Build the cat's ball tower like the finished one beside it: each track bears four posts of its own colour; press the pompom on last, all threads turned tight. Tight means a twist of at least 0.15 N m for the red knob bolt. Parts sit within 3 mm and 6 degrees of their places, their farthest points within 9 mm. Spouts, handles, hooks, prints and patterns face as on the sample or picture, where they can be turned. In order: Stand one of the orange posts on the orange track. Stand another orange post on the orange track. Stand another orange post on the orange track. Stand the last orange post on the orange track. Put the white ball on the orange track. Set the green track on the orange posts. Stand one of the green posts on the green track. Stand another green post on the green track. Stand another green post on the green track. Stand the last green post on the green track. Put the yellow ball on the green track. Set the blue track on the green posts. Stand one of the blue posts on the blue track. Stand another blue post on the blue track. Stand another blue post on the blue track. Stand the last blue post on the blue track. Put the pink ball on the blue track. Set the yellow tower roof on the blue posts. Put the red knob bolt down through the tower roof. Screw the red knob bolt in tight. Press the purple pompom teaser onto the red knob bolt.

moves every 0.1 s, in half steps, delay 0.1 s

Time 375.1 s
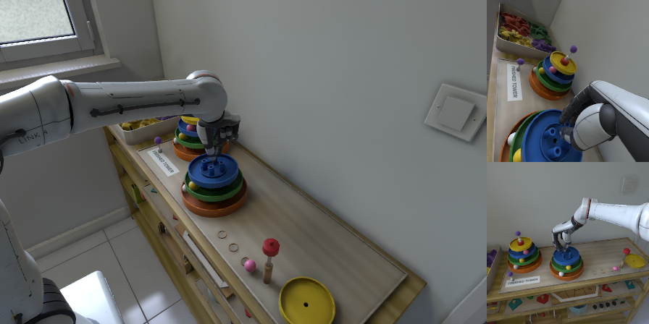C537 R480626428500600501512499599004t521554676i534576678m509582677r486561580l469560572e413545318

R500516496t500510497m499492497
R500518496t501511497i499495499
R500516496t501513496i498495498m500491496
Rt501514495m500491496
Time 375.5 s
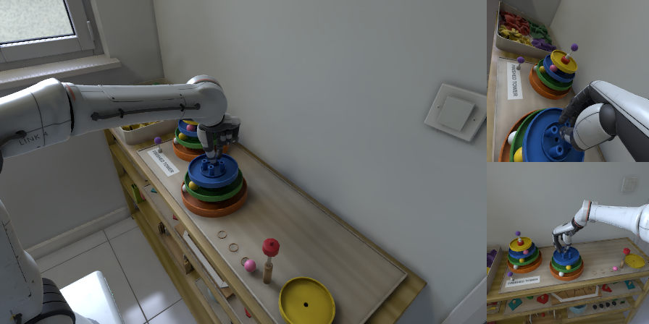C537 R480628428500600501513499599003t521554676i534576678m508582677r486561580l469560572e413545318

R499510497497500501500i498495498
Rm500491497
hold
R499508497t500507498i499497499m500496499
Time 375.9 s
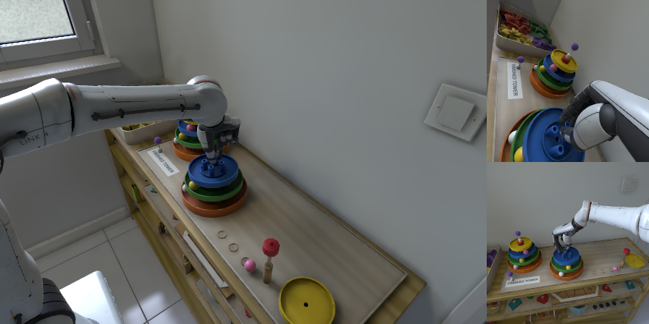C537 R480628428500600501513499599004t521554676i533576678m508582677r486561580l469560572e413545318

R499506497t500501500i500500499m500499500
R501502498t500499500i500501500m500501500
R502498501t500499500i500502500m500502500
R502484501t500498499i500502500m500502499
R501460498t500498500i500503500m500503500
R502442492501506498500t500491500i500512500m500509500r500497504l501497503
